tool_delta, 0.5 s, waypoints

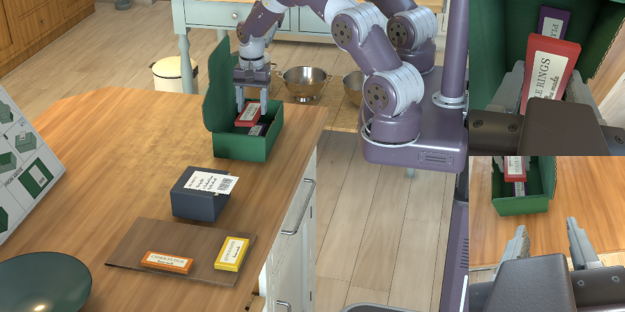R 30 785 1993, -36 56 -75, -93 -20 30, 50. L 5 886 1741, -2 100 -5, 96 1 -28, 56. Base. Camera 983, -3 51 86, 100 5 0

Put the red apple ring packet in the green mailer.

R500500501500500500500 L519500569499501500497 B500500500
